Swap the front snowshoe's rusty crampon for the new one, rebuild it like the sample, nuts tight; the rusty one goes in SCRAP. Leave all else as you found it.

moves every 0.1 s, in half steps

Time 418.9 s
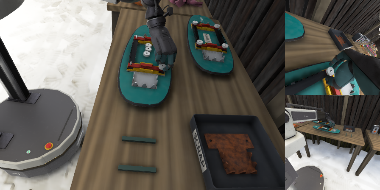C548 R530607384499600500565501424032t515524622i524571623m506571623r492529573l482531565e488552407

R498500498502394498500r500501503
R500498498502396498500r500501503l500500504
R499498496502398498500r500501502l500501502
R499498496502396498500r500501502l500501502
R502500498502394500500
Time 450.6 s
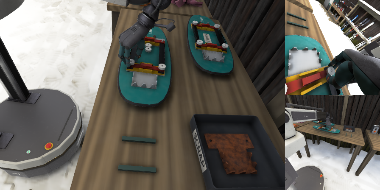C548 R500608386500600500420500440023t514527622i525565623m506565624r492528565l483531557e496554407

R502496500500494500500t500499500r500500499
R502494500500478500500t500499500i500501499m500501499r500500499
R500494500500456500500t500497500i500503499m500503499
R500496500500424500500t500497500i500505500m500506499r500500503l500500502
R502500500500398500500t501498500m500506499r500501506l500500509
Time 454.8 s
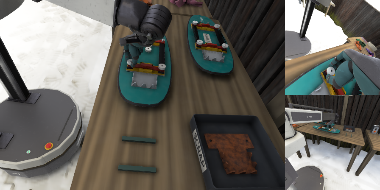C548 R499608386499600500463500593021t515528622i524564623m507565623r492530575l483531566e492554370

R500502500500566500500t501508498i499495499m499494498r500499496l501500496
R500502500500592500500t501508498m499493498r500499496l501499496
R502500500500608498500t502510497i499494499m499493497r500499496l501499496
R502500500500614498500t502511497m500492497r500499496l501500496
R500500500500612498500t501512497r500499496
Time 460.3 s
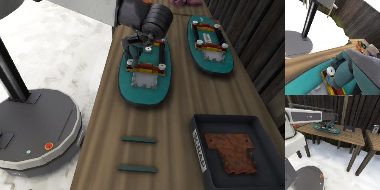C548 R500608386500600500455500589032t515524622i523571623m506571623r491531579l482532570e492554371

hold
Rt500504500i500493500m500496500
Rt500506500i500491500m500494500
Ri500491499
R500500500t500505500i500493499m500494500
Rt500503499i500497500m500498499r500500499
Rt501509497i499496499m500496498r500500497l501500499
Rt501514495i499494499m500494497r500499496l501499496
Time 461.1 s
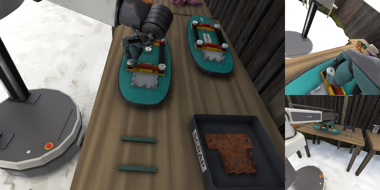C548 R499608386500600500455500589021t515529622i524563623m506565623r491531578l482532570e493554371

Rt501516494i499492498m500493497r500499496l502499496
R500500500500512500500t501515495i499491498r500499496l502499496
R500500500500536500500m500492497r500499496l502500496
R500500500500564500500t502515495r500499496l501499496
R500500500498590500500i498493498r500499496l501499496
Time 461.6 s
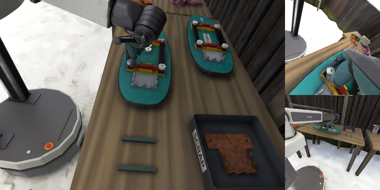C548 R499608386499600500473500596019t515530622i524562623m506565623r491530573l484531564e486554368

R500500500498608500500r500499496l500499496
R500500500500612498500r500499496
R500500500500612498500r500499496
R502500502500614498500t503515495r500500496l500501499
R502500502498614498500
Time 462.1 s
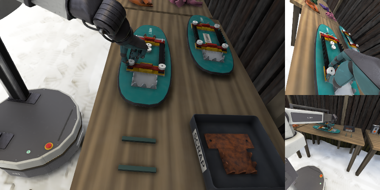C548 R500608386498600501576501565019t515530622i523563623m507565623r492528568l483530558e459553375

R500500500498612498500r500500496l500501499
R500500500498610498500
R500500500498604498500
R502500500498600498500
R502500500496598501500
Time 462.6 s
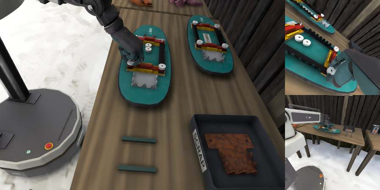C548 R500608386499600502595501470019t515530622i523563623m507565623r492528565l483531557e449553396

R502500500496598501500
R502500500496604501500
R502498500496610501500
R502498498498614500500
R502500498498614502500
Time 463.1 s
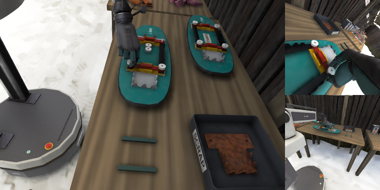C548 R500608386501600501526501403019t516530622i523564623m507565623r492528565l483531557e465553413

R502498498498614502500
R502498498498614502500
R502498498499614504500
R502498498499610504500
R502498500501574504500
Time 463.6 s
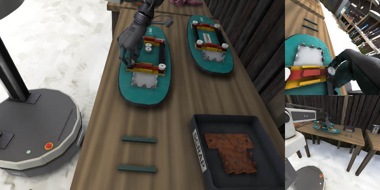C548 R500608386501600500428500431019t516530622i523563623m507565623r492528565l483531557e493554410

hold
R500498500500506502500
hold
hold
Rt501512497m499493498
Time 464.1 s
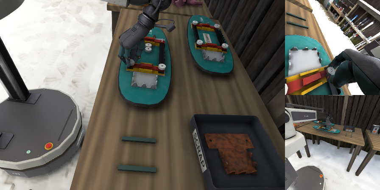C548 R500608386500600500419500441019t516530622i523564623m506565623r492528565l483531557e496554407

R500498500500498500500t500505498i500497499m500497499r500500499
R500496500t500500499i500501500m501500500r500500499
R500494500500496500500t500499500m500501500r499500500
R502492500500480500500i500501500m500501500r499500500
R502494500500458500500t500499500m500501500r500500499
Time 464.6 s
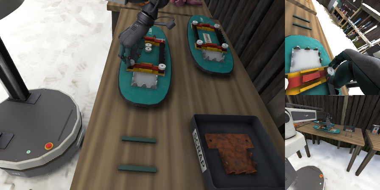C548 R500607386500600500427500432023t516528622i524566623m507567623r491528566l483531557e495553409

R500496500502426500500t500498500i500502500m500502500r500500499
R500500500502400500500t500496500i499505500m500504500r500500502l500500502
R500500500500388500500r500501505l500500506
R500500500500386500500t499498500i500503500r500501505l500499507
R500500500500386498500t499499500l500501506
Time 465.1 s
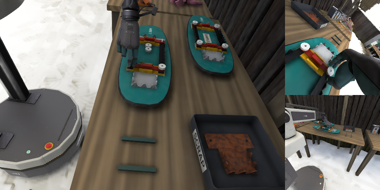C548 R500607386498600501515501401032t516525622i523571623m507571623r492529571l482530562e472552415

R500500498500386498500r500501503l500501504
R498500500502386498500r500501503
R498502500502386498500r500501503l500501502
R500500498502392498500r500501503l500501502
R501500496502398498500r500501503l500501502
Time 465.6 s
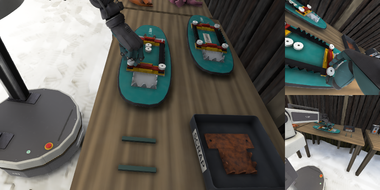C548 R500607387498600500590502456032t515524622i524571623m507571623r492531575l482532566e450552401

R501500496504400497500r500501503l500501505
R499500496504402499500l500500504
R502500498504398499500
R502500498504392499500
R502500498504388499500
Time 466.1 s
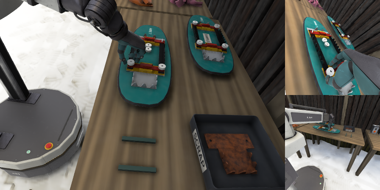C548 R499607386499600499587502549032t515524622i524571623m507571623r492532578l482532570e455552379

R502500498504386501500
R502500498504386501500
R504500497502386502500
R504502497502384502500
R502506498503384504500
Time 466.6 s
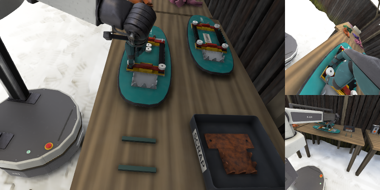C548 R499607386501600499485501599032t515524622i524571623m507571623r492532578l482532570e481553368

R502506498503408504500
R504502499501454504500
hold
hold
hold
Rt500503500i500497500m500496500
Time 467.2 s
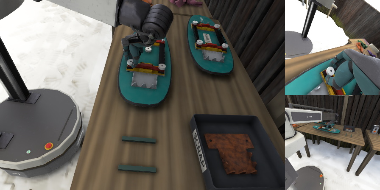C548 R500608386499600500456500590032t515524622i524571623m507571623r492532578l482532570e493554371

Rt500505500i500495500m500494500
Ri500495500m500494500
Rt500504500i500495500m500494500
Rt500499500i500495500m500498500
Ri500494499m500499499
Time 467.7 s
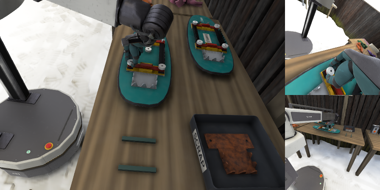C548 R500608386499600500456500590023t515527622i524565623m507566624r492532578l482532570e493554371

Rt500507498i499497499m499494498r500499499
Rt501514496i499494499m499491497r500499496l501499497
R500500498500510500500t501515496i499493499m499491497l502499496
R500500498500534498500r500499496
R500500498500564498500r500499496l502500496
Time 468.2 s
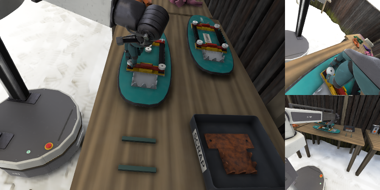C548 R500608386500600499473500596019t514529622i524563623m506564623r492530575l483531566e490554370

R500500498500590500500t503515495i498492498m500490496r500499496l501499496
R500500500500608500500t503517494i498491498r500499496l501499496
R500500500500614498500t504519493i498490497m500489495r500499496l501499496
R500500500500614498500r500499496
R500500500500614500500r500499496l500500498
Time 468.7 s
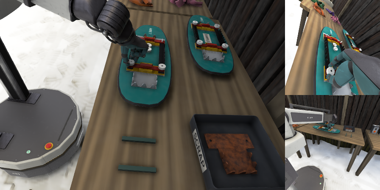C548 R500608386498600500568501573019t514530622i524563623m506564623r492529569l484530560e464553371

R500500500500614500500m500489496r500499496l500501498
R500500500498614498500
R500500500498612498500r500500496l500501499
R500500502498604498500
R500500502498600498500
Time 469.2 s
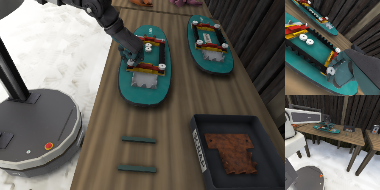C548 R500608386499600501598501479019t515530621i524564623m506564623r492528565l483531557e449553392

R502500502498598498500
R502500500498598500500
R502500500498604500500
R502500500496610501500
R502500500496614503500
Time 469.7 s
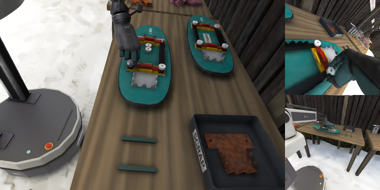C548 R500608386500600501537501407019t515530621i524563623m506564623r492528565l483531557e459553411

R502500500498614502500
R502498498498614502500
R502498498498614502500
R502500498498614502500
R500498498500612502500
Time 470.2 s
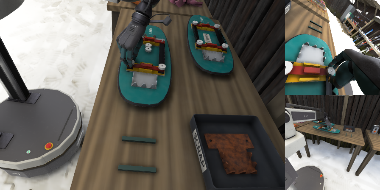C548 R500608386501600500435500424018t510531621i524563623m506564623r492528565l483531557e488554412

R500498500500576502500t509518494i497489497r499501498l501500500
R502498498501530504500
Rt513518494m499488495
hold
Rt512516495i498491498m500490496
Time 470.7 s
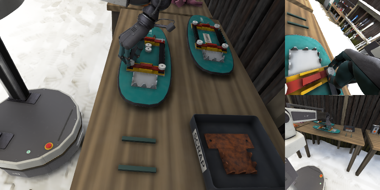C548 R500608386499600500420499441018t509530621i524563623m506564623r492529564l483531557e496554408

Rt505507498i499496499m500496498r500500499l500500501
Rt499500500i500500499m500501500r500499500l500500501
R502498500t499500500i500501500r500499500l501500500
Rt500499500m500501500r500501500l501500500
Ri500501500m500501500r500501500
Rt501498500i500502500m500502500
Rt502494500i500506500m500506500r500500502l500500502
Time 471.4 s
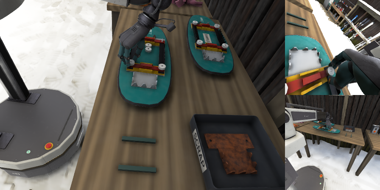C548 R500608386499600500419499441025t509527621i524566623m506568624r492529565l483531557e496554407

Rt504495500i500507500r500499505l500500505
Rt505496500i500504500m500504499r500499506l499501510
Rr499502508l500500506
hold
Rt502500500r499502505l500501502
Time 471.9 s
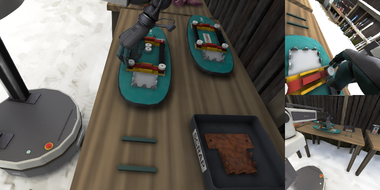C548 R500608386499600500419499441034t514523621i524572623m506573623r491530575l483531565e496554407

Rr500501503l500502506
R500498498
R500488498m500499500r500501501
R502474500500498500500
R506468509500478500500l500500501
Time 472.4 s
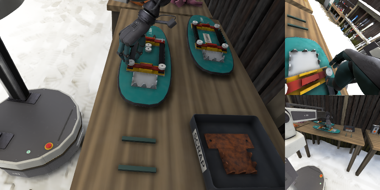C548 R500604386499600500421500439034t515523621i524572623m506572623r491532579l482533570e496551408

R512470520500452500500
R518482529500434500500
R521494535500422500500
R521500535500418500500
R521502535502418498500
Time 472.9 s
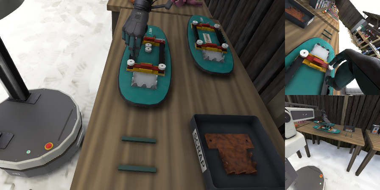C548 R505600395499600500478500403034t515523621i524571623m506572623r491532579l482532570e485547421

R521502535502418498500
R519502535500416498500
R521502535500416498500
R521500535502418500500
R521500535502418500500
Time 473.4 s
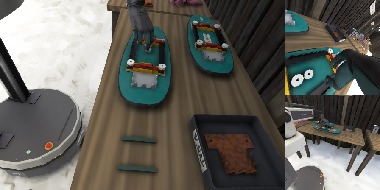C548 R511600405499600500554501416034t515523621i524571623m506572623r491532579l482532570e470547426

R521502535502418498500
R521502535502416498500
R523502534502416500500
R522506530502422500500
R520514529504430499500
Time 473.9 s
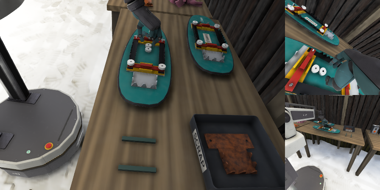C548 R516601414499600499595501470034t515523621i524571623m506572623r491532579l482532570e464548420

R512524518504452499500
R505532505
R502524500502496500500
hold
hold
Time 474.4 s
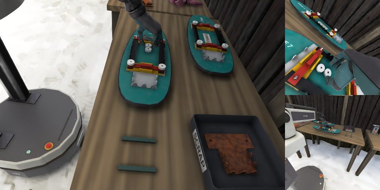C548 R517606417499600500600501491034t515523621i524571623m506572623r491532578l482532570e465552416

R502514498502500498500
R502524498
R500526498
R500522498
hold
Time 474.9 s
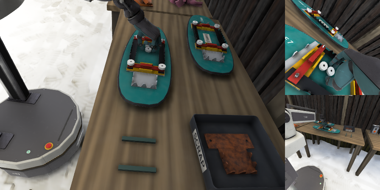C548 R517612416500600500600500492034t515523621i524571623m506572623r491532578l482532570e465556416

R502504500
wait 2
Rm500499500
Rt500504500i500496500m500496500
hold
Ri500496500m500496500
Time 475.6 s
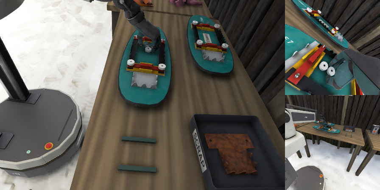C548 R517612417500600500600500491027t515526621i524568623m506568623r491532578l482532570e465557416

Rt500503500i500496500m500496500
Rt500503500i500496500m500496500
Ri500496500m500496500
Rt500498500i500496499m500501500
Rt500502500i500499500m500499500
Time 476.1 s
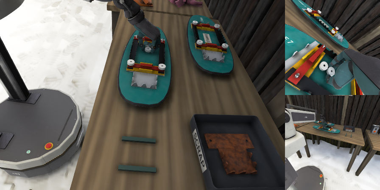C548 R517612417500600500600500491023t515526622i524564623m506565623r491532578l482532570e465557416

Rt501509498i499498500m500496499r500499497l500500499
Rt501512497i499497499m500495498r500499496l501499496
Rt501509498r500499496
R502500498t500509498i499495499m500495498r500499496l502499496
R502494498r500499496l502500496
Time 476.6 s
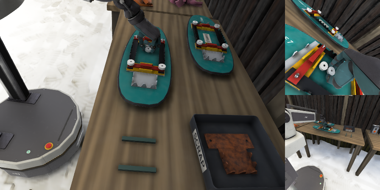C548 R517612417500600500600500491021t515528622i524564623m506565623r492531575l483531566e465557416

R500488498i499496499r500499496l501500496
R500486498t501509497r500499496l501499496
R502484498r500499496l500499496
Rr500499496l500500496
R500496500r500499496
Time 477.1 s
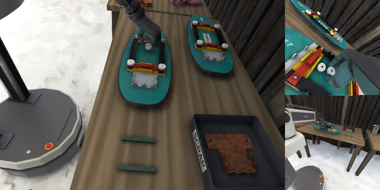C548 R517609416500600500600500491021t515528621i523564623m506565623r492529569l483531559e465554416

Rr500500496
hold
R502498498r500500497l500500499
R502484498
R500470500500498500500
R497462505500478500500r500500497
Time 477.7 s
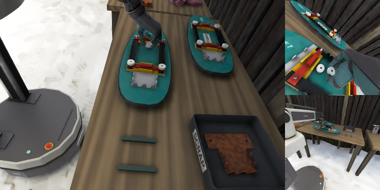C548 R517605417500600500600500492021t515528621i523564623m506565623r492528565l483531556e465551416

R492460512500452500500
R489474516500432500500l501500501
R485492519500420502500t501511497i500495499m500494498
R485500519502416502500t501512497i499494499m500493498
R486500521502416500500t501513496
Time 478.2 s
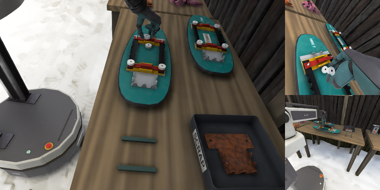C548 R514599421500600500589501545021t515529621i524564623m506565623r492528564l483531556e468546407

R486500521502416500500m499493497
R484502522502416502500
R486502521500414502500
R485500519500414502500
R486500521502416502500
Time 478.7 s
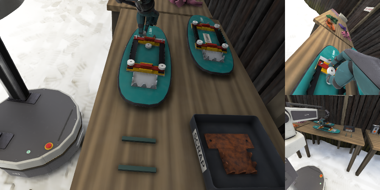C548 R510599427501600500529500596021t515529621i523564623m506565622r492528564l483531556e482546403

R486500521500416502500
R486502521500416502500
R485502519500416502500
R485504519498422502500
R487508519498430502500
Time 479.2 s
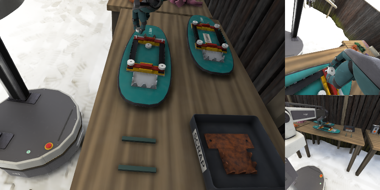C548 R505600434501600500446500584021t515529621i523564623m506565622r492528564l483531556e498547413

R492518512500454502500
R497524505500478502500
R500518500
hold
hold
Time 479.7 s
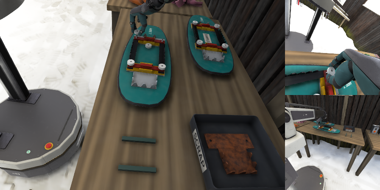C548 R504604435500600500429500570021t515529621i523564623m506565622r492528564l483531556e502550419

hold
R499504496
R499508496
R500510498
R500510498
R500506498
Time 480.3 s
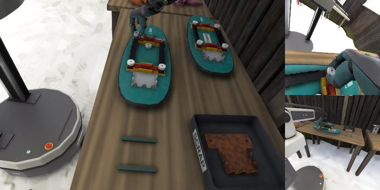C548 R504606435500600500429500570021t515529621i523564623m506565622r492528564l483531556e501552419

hold
hold
R502504498
R502508498
R500508498
